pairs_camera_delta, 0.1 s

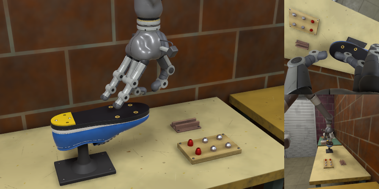R 17 -8 1024, 0 91 41, -80 24 -54, 20, tips 0 -24 157, 30 120 161, 0 19 159, -30 120 161. Base. Camera 626, -1 -91 -41

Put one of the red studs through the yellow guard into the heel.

position x=+50 y=-4 z=+17 rotation rx=+0.3 ry=-2.8 rz=-1.7 grip=-1 thumb thumb_x=+0 thumb_y=+2 thumb_z=+1 index index_x=+0 index_y=+5 index_z=-4 middle middle_x=+0 middle_y=+2 middle_z=+1 ring ring_x=+0 ring_y=+5 ring_z=-4 | base forward=+0 left=+0 turn_left=+0.0
